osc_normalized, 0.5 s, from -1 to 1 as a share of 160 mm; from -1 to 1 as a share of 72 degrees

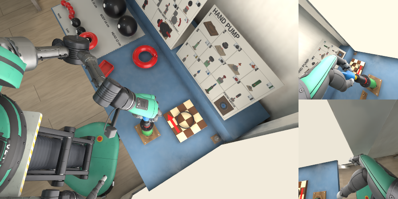R 322 -115 941, 52 55 -65, 21 -82 -53, 96, tips 15 -12 123, 21 106 124, 4 106 125, -13 107 122, -28 104 102. L 451 161 1083, 0 0 -100, -100 0 0, 21, tips 14 -26 124, 23 -60 125, 6 -63 125, -10 -42 56, -22 -41 51. Camera 474 12 1759, -3 30 -95, 100 10 0

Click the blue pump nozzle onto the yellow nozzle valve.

[0.000, 0.000, 0.000, 0.000, 0.000, 0.000, -1.00, 0.000, 0.000, 0.000, 0.000, 0.000, 0.000, 0.000, 0.000, 0.000, 0.000, 0.000, 0.000, 0.000, 0.000, 0.000, -0.004, -0.009, -0.119, -0.009, -0.011, 0.000, 0.87, 0.000, 0.000, 0.000, 0.000, 0.000, 0.000, 0.000, 0.000, 0.000, 0.000, 0.000, 0.000, 0.000, 0.000, 0.000]
